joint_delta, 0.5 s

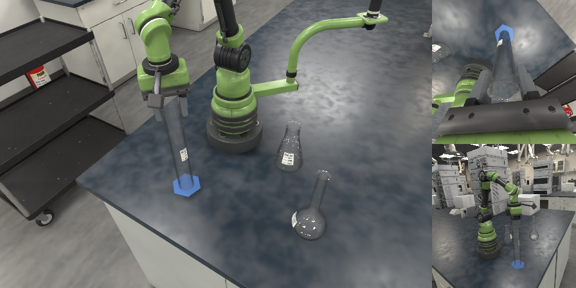R joints 47 9 113 -19 69 -66, 170 -180 1064, 0 0 -100, 0 -100 0, 45. Camera 695 -164 1446, -71 10 -69, 20 98 -7

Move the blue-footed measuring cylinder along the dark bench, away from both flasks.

R501503506503489502540
